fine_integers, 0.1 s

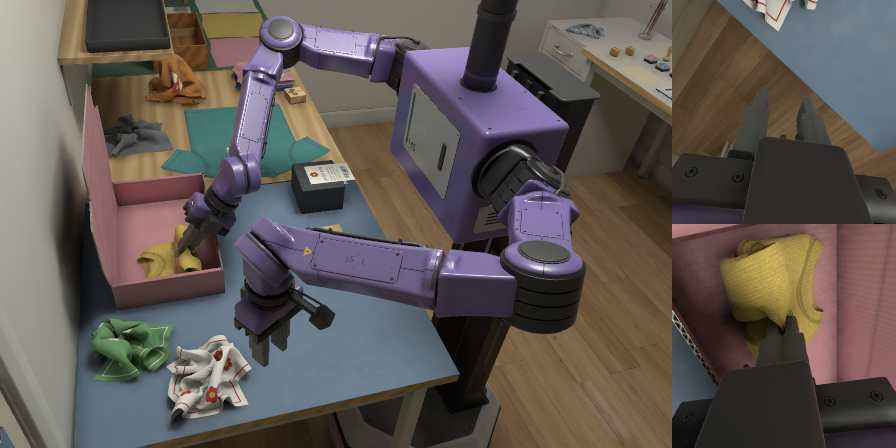R 606 -100 63, 59 -1 -81, 81 -2 59, 4. L 512 293 179, 0 -1 -100, -85 -52 0, 30. Base. Camera 631 825 896, -28 -71 -64, -95 31 7
60598,-9965,6285,18754,18391,6009,408,51219,29293,17859,27388,-15301,82,2975,0,0,0

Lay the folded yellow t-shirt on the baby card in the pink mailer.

60308,-9927,5210,19361,18993,5227,0,51241,29289,17866,27388,-15300,82,2975,-6,0,-7
